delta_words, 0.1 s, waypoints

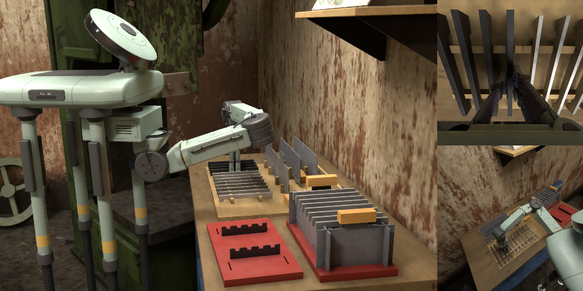R 48 586 1836, 1 100 0, 10 0 -99, 10. Base. Camera 630, -1 26 97, 100 3 0

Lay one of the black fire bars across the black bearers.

R up 40 near 3 close 10 B500500500
